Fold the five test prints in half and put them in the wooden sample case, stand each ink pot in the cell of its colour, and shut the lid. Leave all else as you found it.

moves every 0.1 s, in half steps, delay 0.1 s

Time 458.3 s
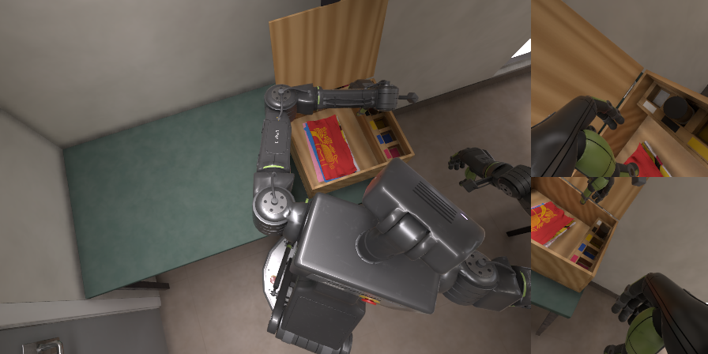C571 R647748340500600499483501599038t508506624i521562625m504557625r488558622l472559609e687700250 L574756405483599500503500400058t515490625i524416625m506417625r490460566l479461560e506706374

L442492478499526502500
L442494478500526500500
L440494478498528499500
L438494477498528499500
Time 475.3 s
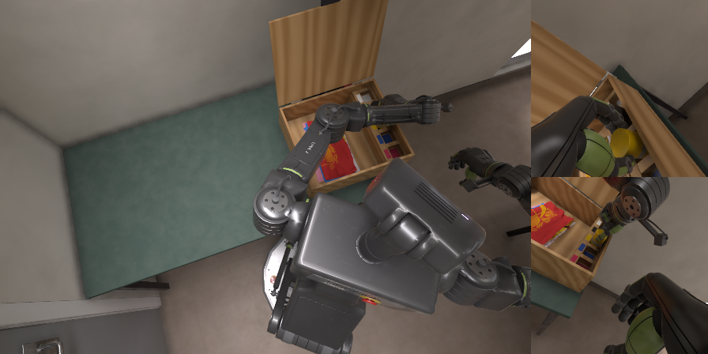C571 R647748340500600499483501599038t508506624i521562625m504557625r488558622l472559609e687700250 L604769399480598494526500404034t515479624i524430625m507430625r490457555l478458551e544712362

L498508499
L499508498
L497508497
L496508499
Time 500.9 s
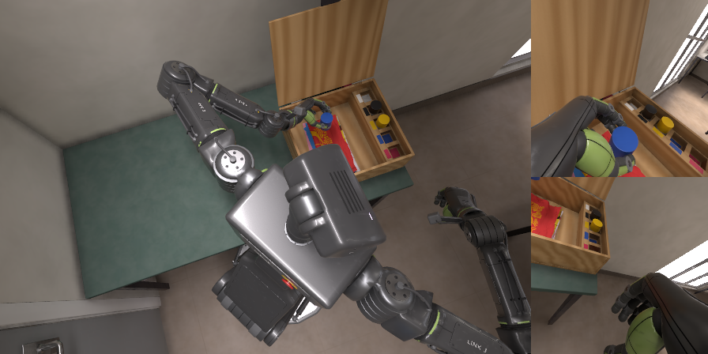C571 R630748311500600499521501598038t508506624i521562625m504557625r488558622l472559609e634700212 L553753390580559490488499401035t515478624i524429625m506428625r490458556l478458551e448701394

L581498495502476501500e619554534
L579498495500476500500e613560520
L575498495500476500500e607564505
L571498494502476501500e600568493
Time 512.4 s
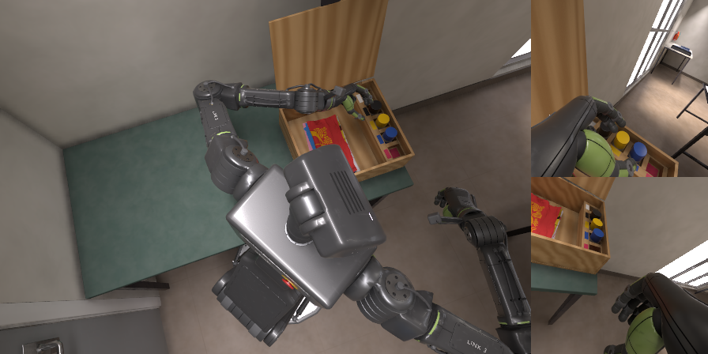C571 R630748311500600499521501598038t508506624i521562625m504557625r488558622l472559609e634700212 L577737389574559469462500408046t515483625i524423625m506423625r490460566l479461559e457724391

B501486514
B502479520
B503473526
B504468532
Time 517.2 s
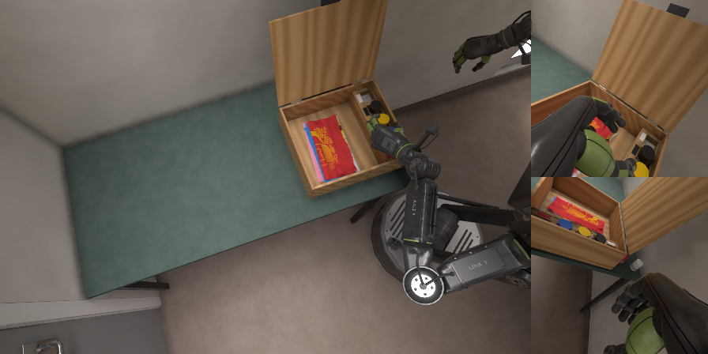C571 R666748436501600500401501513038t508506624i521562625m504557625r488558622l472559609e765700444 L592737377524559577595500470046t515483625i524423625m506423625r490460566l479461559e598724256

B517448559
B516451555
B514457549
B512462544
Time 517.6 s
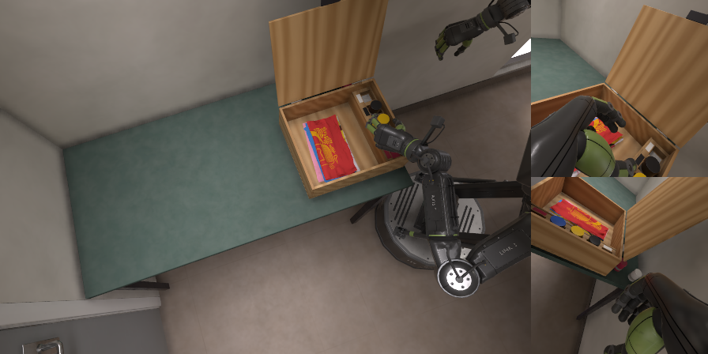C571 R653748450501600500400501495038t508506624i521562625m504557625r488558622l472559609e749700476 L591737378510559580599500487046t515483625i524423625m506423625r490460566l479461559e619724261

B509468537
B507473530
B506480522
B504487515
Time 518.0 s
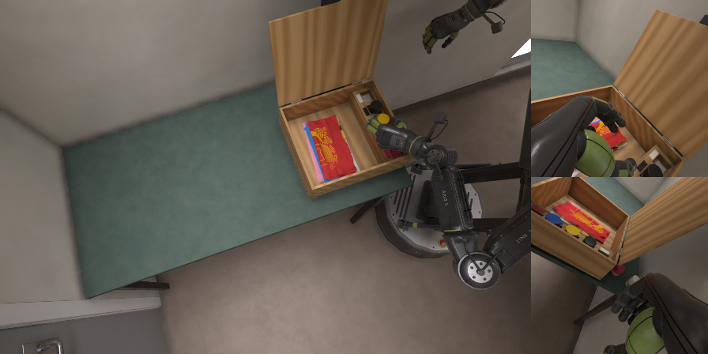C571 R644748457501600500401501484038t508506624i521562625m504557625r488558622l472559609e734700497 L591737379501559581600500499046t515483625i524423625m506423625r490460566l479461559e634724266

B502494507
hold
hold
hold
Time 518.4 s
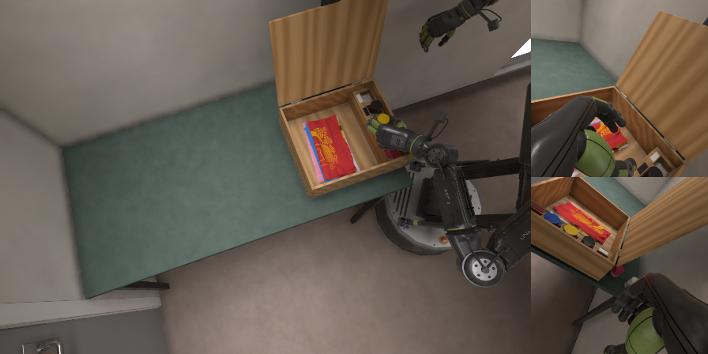C571 R643747457501600500402501482038t508506624i521562625m504557625r488558622l472559609e733700499 L590737378500559581600500500046t515483625i524423625m506423625r490460566l479461559e635724267

hold
hold
hold
hold
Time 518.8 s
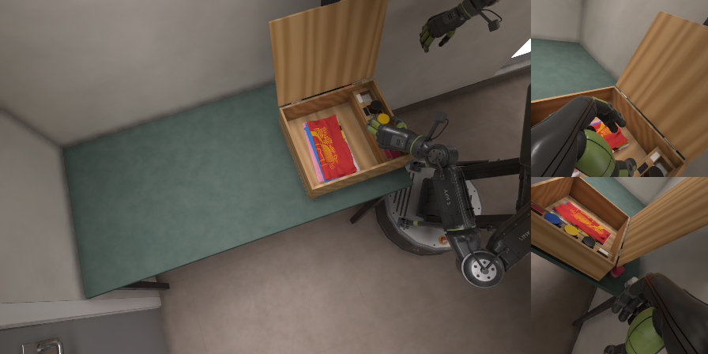C571 R643748457501600500402501482038t508506624i521562625m504557625r488558622l472559609e733700499 L590737379500559581600500500046t515483625i524423625m506423625r490460566l479461559e634724267

hold
hold
Rt500499500i500504501m500501500
Rt502494501i501516503m500511503r501494495l501498499
Rt504488501i502526503m500523504r502481479l506487491
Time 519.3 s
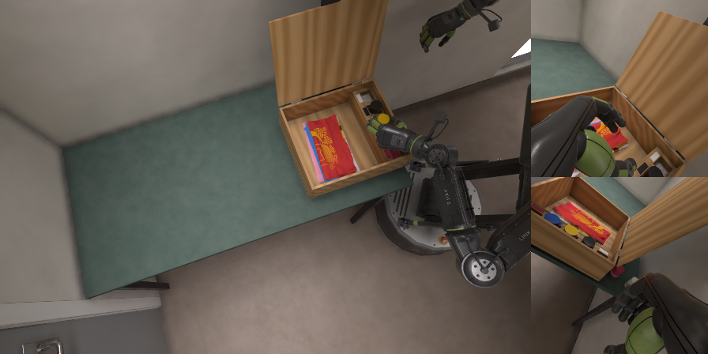C571 R643748457501600500402501482040t508506624i521564626m504557625r488557622l472559609e733700499 L590737379500559581600500500046t515483625i524423625m506423625r490460566l479461559e635724267

Rt506485500i502535499m501535503r503479458l508479473
Rt506490499i502524497m502534499r501490454l506483459
Rt503493499i501518496r500502470l502492463
Rt501496499m501514497r500503488l500500479
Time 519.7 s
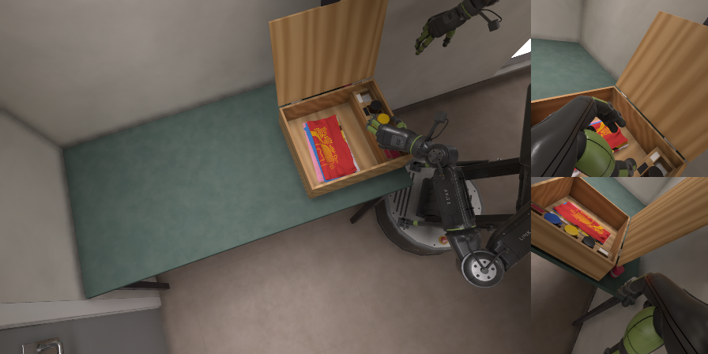C571 R643748457501600500402501482088t514492624i523598627m505590629r490536581l480538583e733700499 L590737379500559581600500500046t515483625i524423625m506423625r490460566l479461559e635724267

Rm501508497
Rt500502501i500498501m500502499r500500496l500501496
R496500501t500512501i500485501m500490499
R486500504502498501500i500486501m500488500
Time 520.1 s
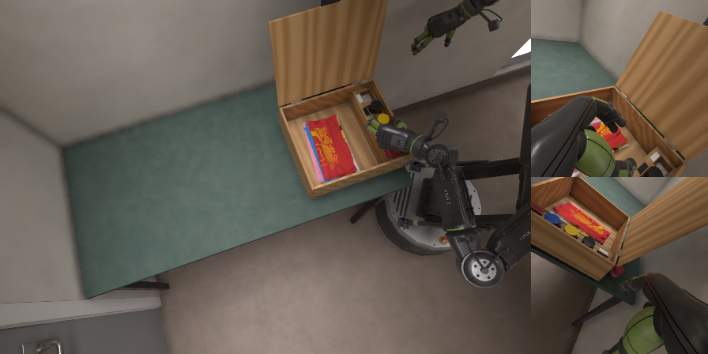C571 R643748457501600500402501482096t515488623i524605624m506605625r490539569l479538562e733700499 L590737379500559581600500500046t515483625i524423625m506423625r490460566l479461559e635724267

R472504508506494502500t500513501i500489500m500489500
R460506513508492502500i500491499m500488500
R452508515507490504500t500505499i500496500m500494500
R445510517509488505500t500507499i500496500m500495500
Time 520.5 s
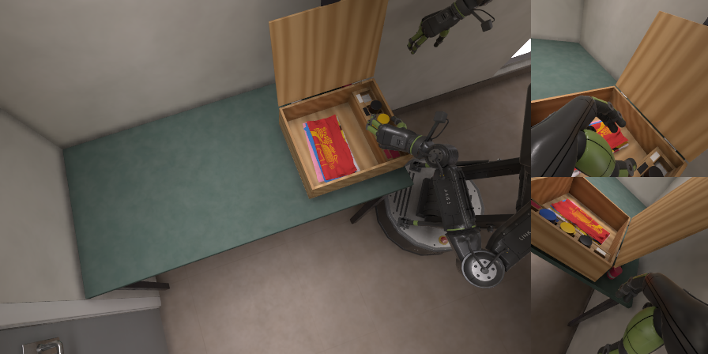C571 R636749460500600504402501478069t515503625i523587625m506588625r490540566l479539560e725703499 L590737379500559581600500500046t515483625i524423625m506423625r490460566l479461559e635724267

R443514516510488503500t500502500i500497500m500497500
R442514514509488505500t500503500
R442514514509488505500t500501500i500499500
R444516512511488505500t500511499i500496500m500495499r500501498l500500498
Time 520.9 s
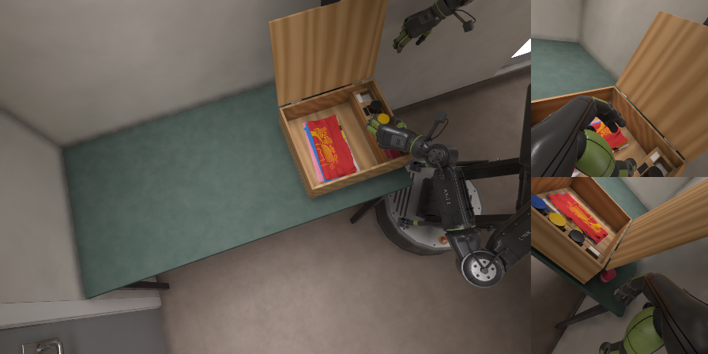C571 R623753464496599510405500469061t515508625i523584625m506584625r490540566l479539560e715707498 L590737379500559581600500500046t515483625i524423625m506423625r490460566l479461559e635724267

R445518510511488505500t500499500i500499500m500499500r500501500l500500499
R443518510509490505500t500500499i501500500
R443518508509490505500t500497500i500502500m500502500r500500501l500500501
R443518508509490505500e450506485
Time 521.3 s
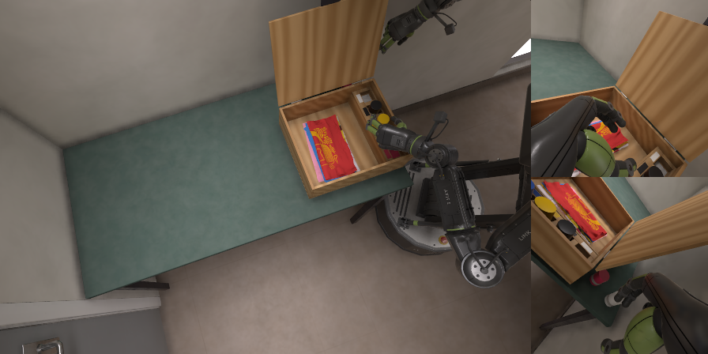C571 R610757467493598517408500461057t515510624i524583625m506582625r490541566l479539559e704711495 L590737379500559581600500500046t515483625i524423625m506423625r490460566l479461559e635724267

R442520505509490505500e449506482
R438520504507490504500
R439524502506490506500
R439524502506490506500
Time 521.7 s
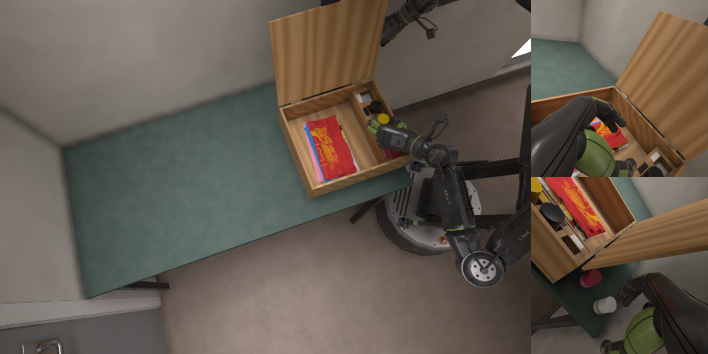C571 R598762469490597521411500454058t515510624i523583625m506583625r490540566l478539560e695713492 L590737379500559581600500500046t515483625i524423625m506423625r490460566l479461559e635724267

R443528502507492504500
R446528500507492504500
R452532498506492506500
R461536499506492506500
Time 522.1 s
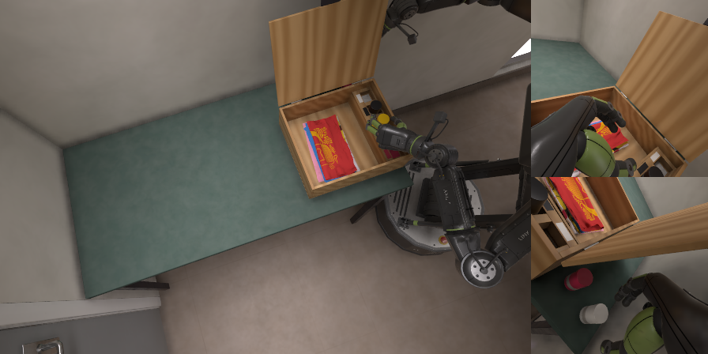C571 R583769470485596525415500448058t515510624i523583625m506583625r490540566l478539560e683717483 L590737379500559581600500500046t515483625i524423625m506423625r490460566l479461559e635724267

R469540499505494504500
R478540497503496503500
R486534498503496503500
R492524500
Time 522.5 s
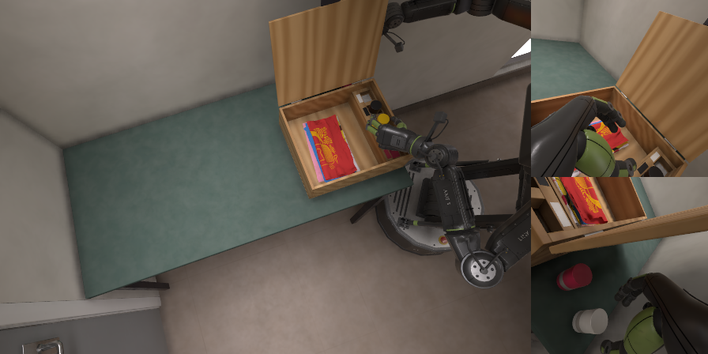C571 R577779470482594527417500444058t515510624i523583625m506583625r490540566l478539560e677721478 L590737378500559581600500500046t515483625i524423625m506423625r490460566l479461559e635724267

R496514499
hold
hold
hold
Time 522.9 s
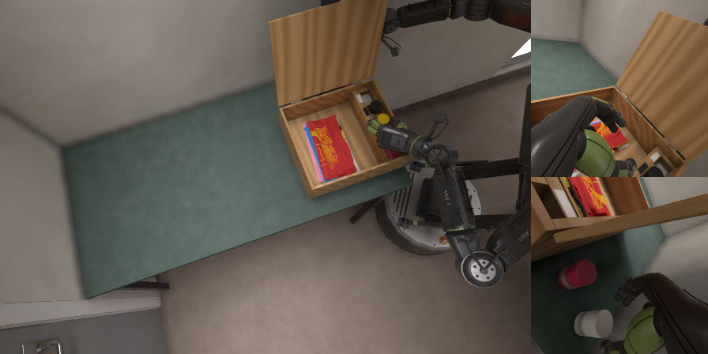C571 R575782470481594528418500443058t515510624i523583625m506583625r490540566l478539560e677722477 L590737378500559581600500500046t515483625i524423625m506423625r490460566l479461559e635724267

hold
hold
R502498499
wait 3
R504498499
R504502499
R506504502
R505506504
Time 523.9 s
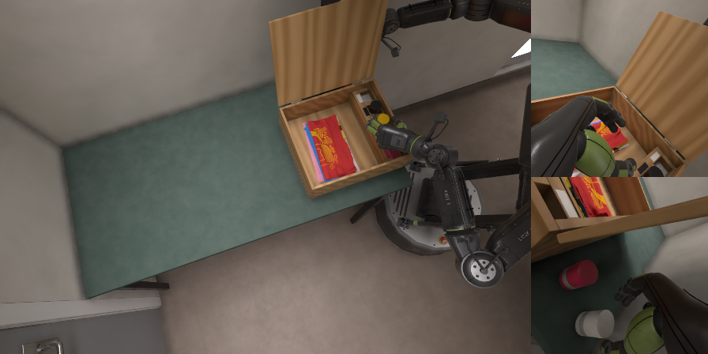C571 R576783470481594528418500443058t515510624i523583625m506583625r490540566l478539560e677723477 L590737378500559581600500500046t515483625i524423625m506423625r490460566l479461559e635724267

R505506504
R506508502
R504508499
R502510501
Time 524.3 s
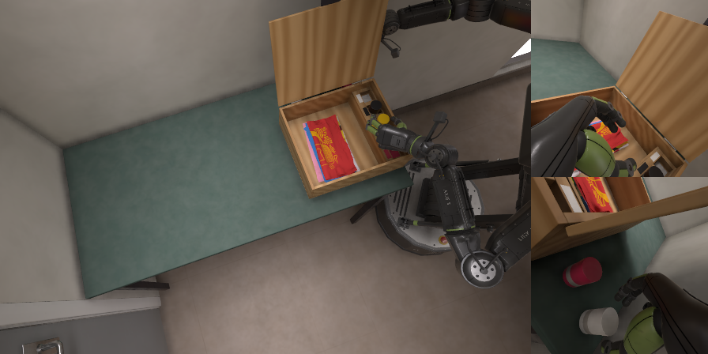C571 R577785470481594528418500443058t515510624i523583625m506583625r490540566l478539560e678724477 L590737378500559581600500500046t515483625i524423625m506423625r490460566l479461559e635724267

R502510499
R502510499
R502508499
R502508499
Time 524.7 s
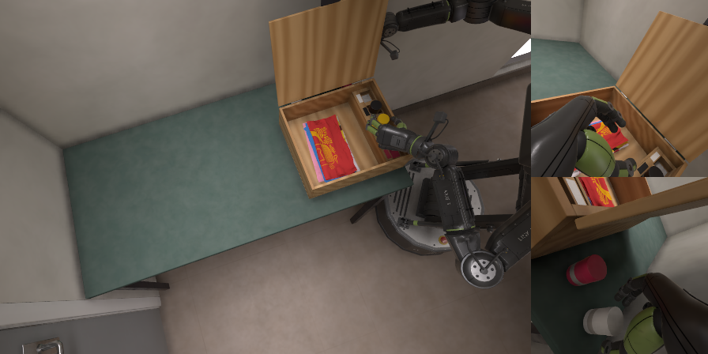C571 R577787470481594528418500443058t515510624i523583625m506583625r490540566l478539560e677725476 L590737378500559581600500500046t515483625i524423625m506423625r490460566l479461559e635724267

R502506499
R502504499
hold
hold
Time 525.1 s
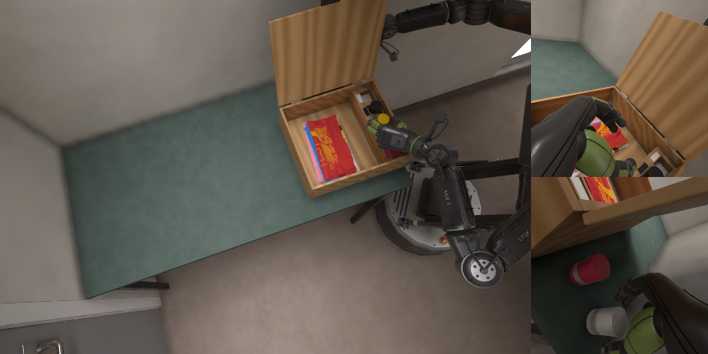C571 R577789470481594528418500443058t515510624i523583625m506583625r490540566l478539560e677726476 L590737378500559581600500500046t515483625i524423625m506423625r490460566l479461559e635724267

R502498501
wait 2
Rt500506500i500495500m500495500
hold
Ri500495500
Rt500504500i500495500m500495500
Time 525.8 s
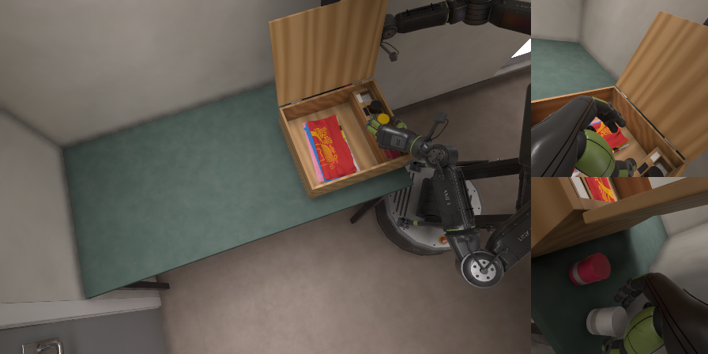C571 R576789470481594528418500443051t515514624i523580625m506580625r490540566l478539560e677726475 L590737378500559581600500500046t515483625i524423625m506423625r490460566l479461559e635724267

Rt500504500i500495500
Ri500495500m500496500
Rt500504500i500495500m500496500
Rt500504500i500495500m500496500
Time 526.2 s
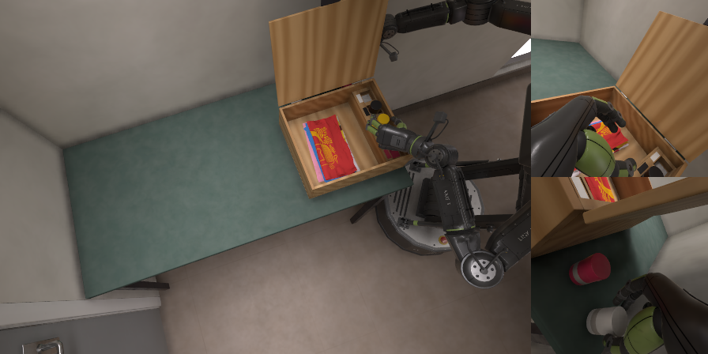C571 R576789470481594528418500443041t515518624i523574625m506575625r490540566l478539560e677726475 L590737378500559581600500500046t515483625i524423625m506423625r490460566l479461559e635724267

Rt500504500i500495500m500496500
Rt500499500i501500500m500496500
Rt500505499i500498499m500499499
Rt501511498i499496499m500497499r500500497l501501498
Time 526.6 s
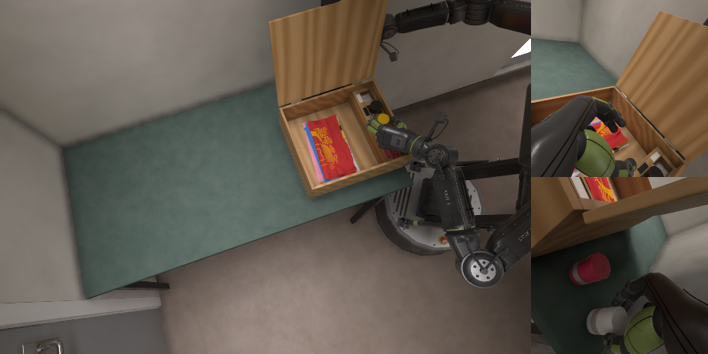C571 R576789470481594528418500443037t515519625i524571626m506571625r490540566l478539560e677726476 L590737378500559581600500500046t515483625i524423625m506423625r490460566l479461559e635724267

Rt501515498i499494499m500496499
Rt501513498m500495499r500500497l501500497
Rt501513498i499492499m500494499r500500497l501500497
Rm500493498r500500497
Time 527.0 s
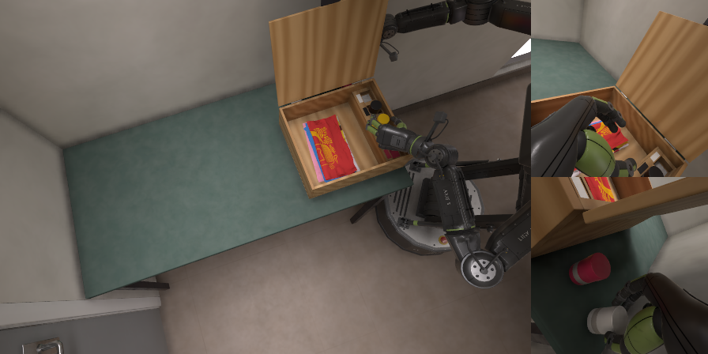C571 R577789470481594528418500443035t515522624i524571625m506572625r490540563l479539557e677726476 L590737378500559581600500500046t515483625i524423625m506423625r490460566l479461559e635724267

Ri499492498r500500497l500500498
Rr500500497l500500498
Rt501514497l500500498
Rr500501497l500501498
Rt501515497l500501498
hold
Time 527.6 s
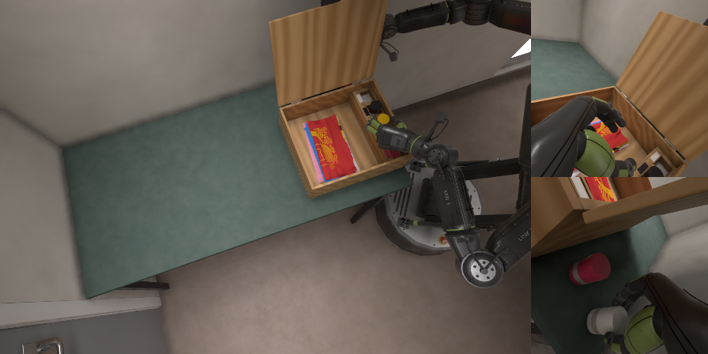C571 R576789470481594528418500443034t515521625i524570625m506571625r490541557l479540552e677726476 L590737378500559581600500500046t515483625i524423625m506423625r490460566l479461559e635724267

hold
Rr499501499l500501499
hold
hold
Rm500493498r500502499
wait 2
R504490499
R509480498
R513470500501500502500
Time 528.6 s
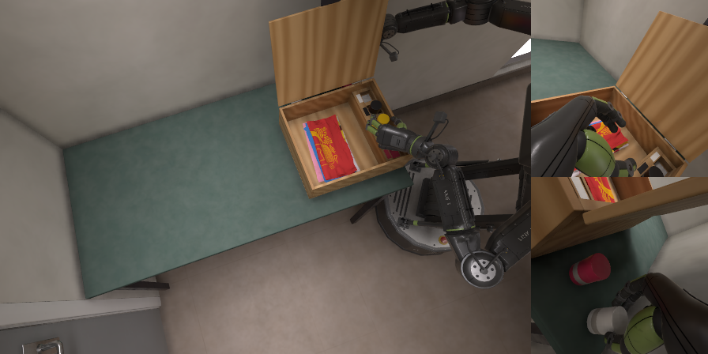C571 R577788470481594528418500443034t515521625i524570625m506571625r490543556l478542551e678725477 L590737378500559581600500500046t515483625i524423625m506423625r490460566l479461559e635724267

R518466501499498502500
R530462505500496500500e523480526
R538460507500494500500e531480530
R545462510500492500500e536482532
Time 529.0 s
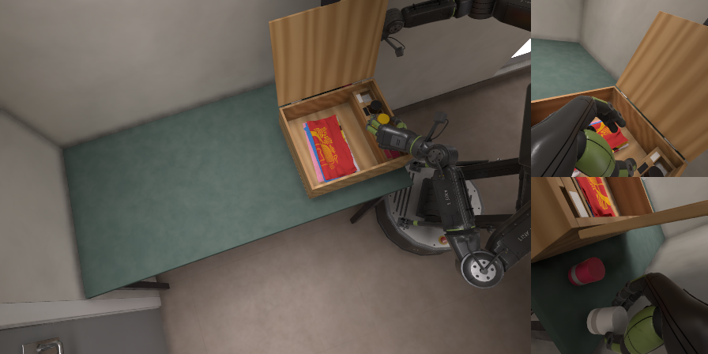C571 R581780471479594528419500442034t515521625i524570625m506571625r490543556l478542551e684721483 L590737378500559581600500500046t515483625i524423625m506423625r490460566l479461559e635724267

R550468509498492499500e541484531
R551468509498492499500
R551468509500492500500
R550470507500492500500
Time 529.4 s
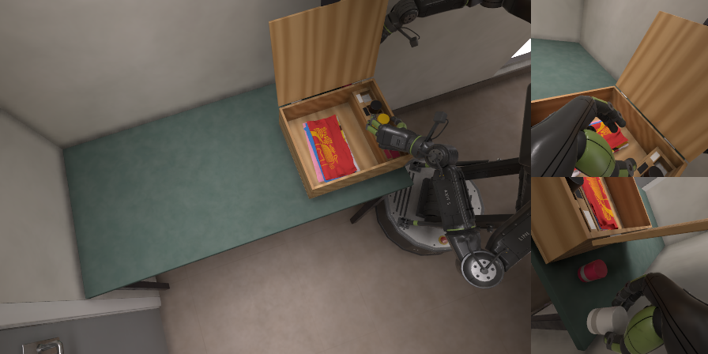C571 R591773473477594526423499437034t515521625i524570625m506571625r490543556l478542551e694718489 L590737379500559581600500500046t515483625i524423625m506423625r490460566l479461559e635724267

R547470504500492500500
R543470496501488498500
R543468488499484498500
R546470480498482499500
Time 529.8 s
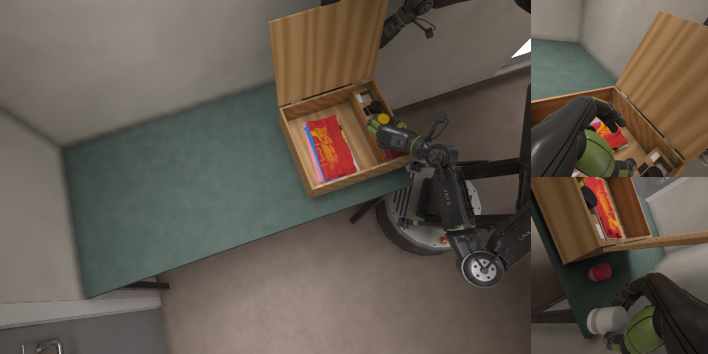C571 R601767473476594525428500431034t515521625i524570625m506571625r490543556l478542551e702714493 L590737379500559581600500500046t515483625i524423625m506423625r490460566l479461559e635724267

R547472475500482500500
R547472468500482500500
R542472465500482500500
R534474462500480500500
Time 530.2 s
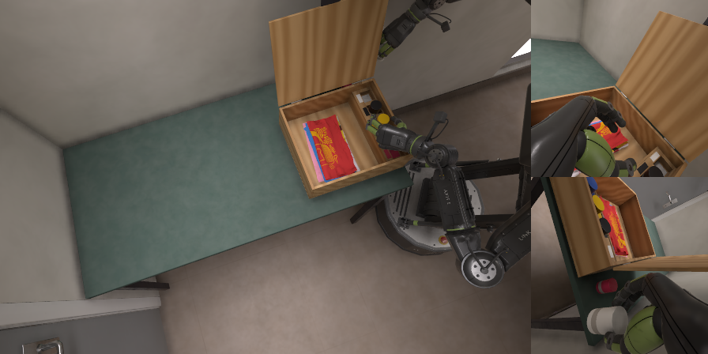C571 R611761467472594521438499421034t515521625i524570625m506571625r490543556l478542551e709712496 L590737379500559581600500500046t515483625i524423625m506423625r490460566l479461559e635724267

R529476461501480498500
R518478455500480500500
R509478450500478500500
R502478446500478500500e472494496
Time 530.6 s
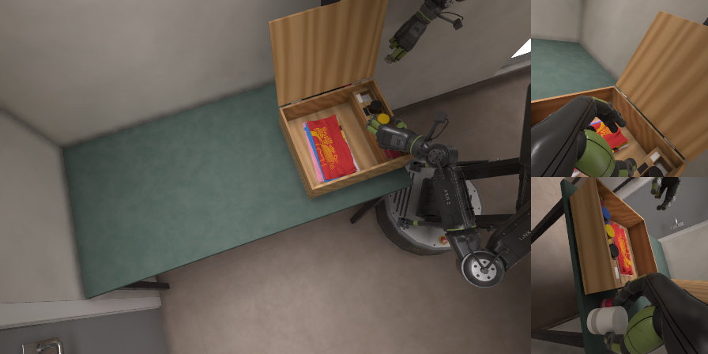C571 R615757457469594517451499413034t515521625i524570625m506571625r490543556l478542551e709711496 L590737379500559581600500500046t515483625i524423625m506423625r490460566l479461559e635724267

R497480443498478499500
R490484445500478500500
R485486447500478500500
R479490454500480500500
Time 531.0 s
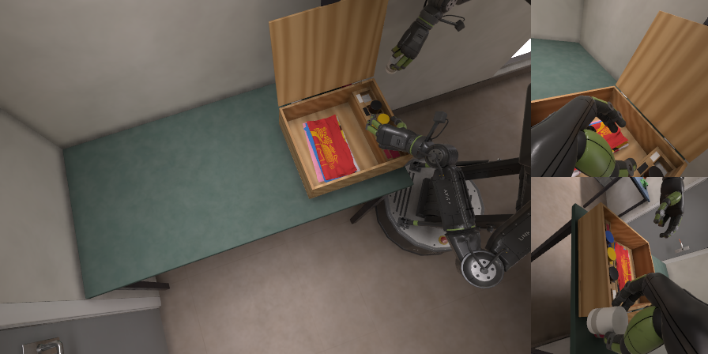C571 R613753445467594511467499406034t515521625i524570625m506571625r490543556l478542551e700711494 L590737379500559581600500500046t515483625i524423625m506423625r490460566l479461559e635724267

R472496460500484500500
R462500459500486500500
R456502459500488500500
R453502463500488500500
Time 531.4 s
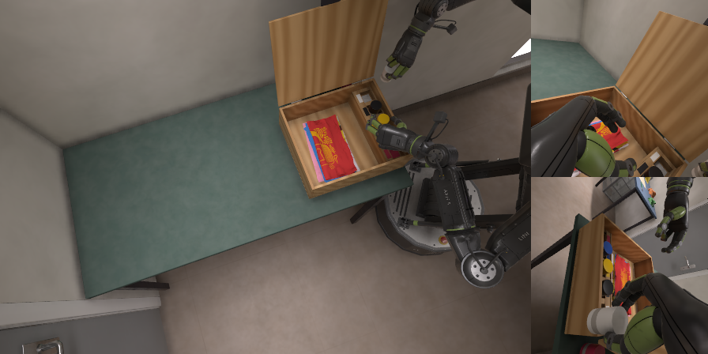C571 R605753436466594507479499402034t515521625i524570625m506571625r490543556l478542551e688713488 L590737379500559581600500500046t515483625i524423625m506423625r490460566l479461559e635724267

R457504468502490501500
R469510478501492502500
R479518487499492502500
R489530495
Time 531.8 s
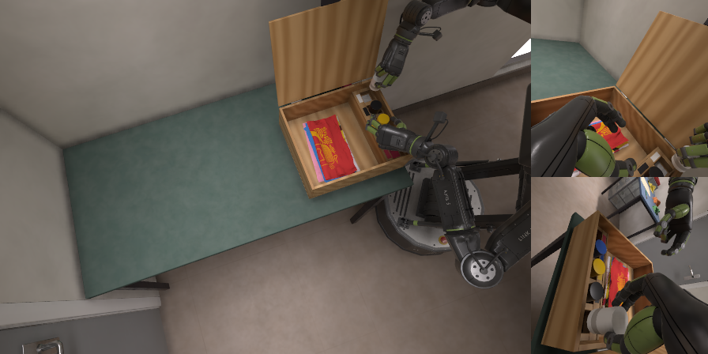C571 R597755430466594505485500401034t515521625i524570625m506571625r490543556l478542551e681715483 L590737378500559581600500500046t515483625i524423625m506423625r490460566l479461559e635724267

R494536498500498500500
R498534499
R500524500499498502500
R502512501
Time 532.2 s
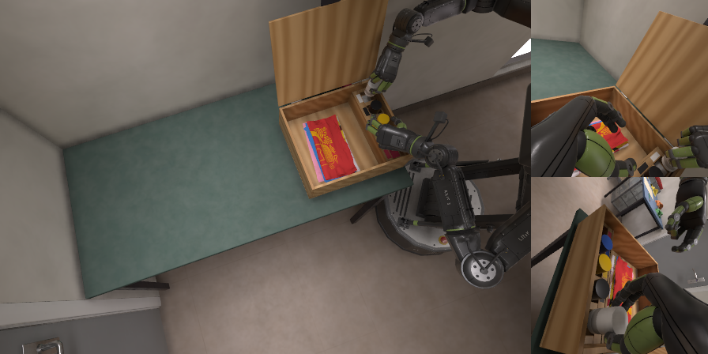C571 R595763429466594503488499401034t515521625i524570625m506571625r490543556l478542551e679719481 L590737378500559581600500500046t515483625i524423625m506423625r490460566l479461559e635724267

hold
hold
hold
R502502501
R502506501
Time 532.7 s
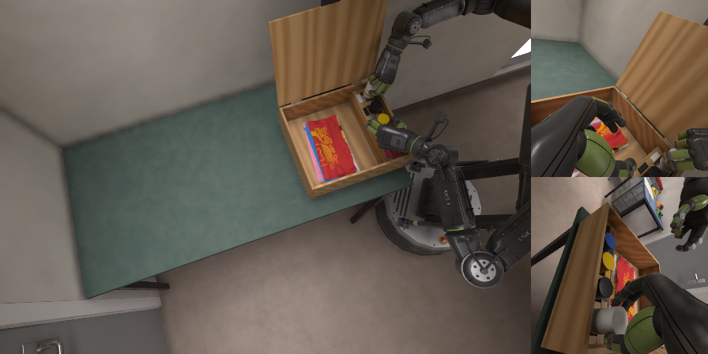C571 R595764429465594503489499401034t515521625i524570625m506571625r490543556l478542551e680719481 L590737378500559581600500500046t515483625i524423625m506423625r490460566l479461559e635724267

R502508499
R502506499
R502508499e496496499
R502508499e496496499
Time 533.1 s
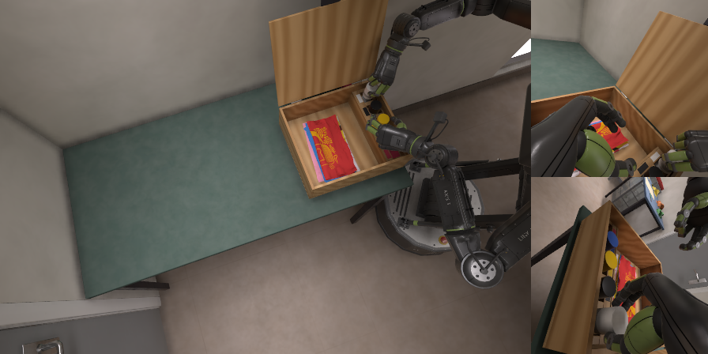C571 R595767429466594503489499401034t515521625i524570625m506571625r490543556l478542551e680720480 L590737378500559581600500500046t515483625i524423625m506423625r490460566l479461559e635724267

R502506501e497502497
R502506501
R502506501
R502508501
